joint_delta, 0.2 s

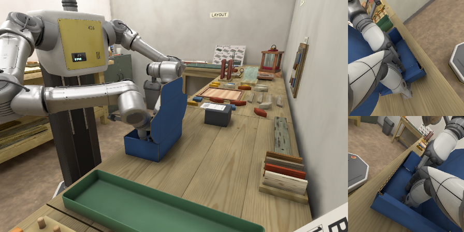R joints 49 42 -55 94 95 -65 -55, 594 -103 6, -1 5 -100, -21 98 5, 7, tips 17 34 122, 18 67 123, 7 47 80, -11 44 72. L joints 51 33 -58 108 62 -78 -3, 562 29 41, -5 26 -97, -20 94 26, 20, tips 16 -27 122, 17 -78 123, 7 -47 77, -11 -44 69. Torso joints 742. Base. Camera 1046 -610 407, -52 77 -37, 83 56 0

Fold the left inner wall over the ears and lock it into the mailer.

R492493494491496506491503t500501502i498508504m500500500r500500499 L516492489487506475507483t500493499i501506499m500500499r500500499 T499 B500500500
